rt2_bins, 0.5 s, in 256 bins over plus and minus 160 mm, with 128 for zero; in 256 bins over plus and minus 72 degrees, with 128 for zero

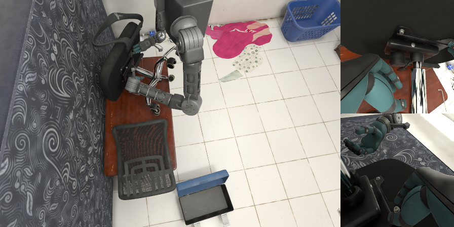R 282 -101 686, 89 -9 -44, 40 59 70, 11, tips 15 29 124, 15 65 125, 6 44 74, -10 40 66. L 288 93 667, -69 -38 -62, -73 42 55, 22, tips 15 -29 124, 21 -66 126, 4 -66 125, -12 -66 122. Base. Camera 322 794 1839, -12 -32 -94, -95 32 1

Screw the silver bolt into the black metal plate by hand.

0 129 129 129 79 163 113 227 128 128 128 128 128 128 128 128 128 128 128 128 128 128 128 128 128 128 196 128 128 128 128 128 128 128 128 128 128 128 128 128 128 128
